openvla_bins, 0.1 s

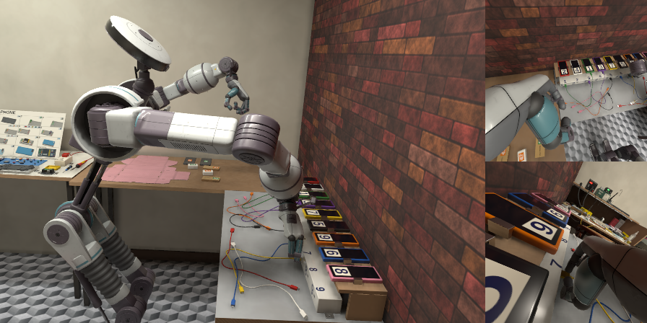R 184 346 1305, 1 99 14, -6 14 -99, 2, tips 22 43 133, 27 73 136, 9 56 78. L -47 -246 1855, -38 89 -25, -88 -43 -21, 9, tips 24 -37 133, 26 -80 135, 9 -54 93. Base. Camera 707, 6 -96 -28

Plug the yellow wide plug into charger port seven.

128 128 128 128 128 128 0 128 128 128 128 128 128 128 128 128 128 128 128 128 128 128 19 128 128 128 128 128 128 128 128 128 128 128 128
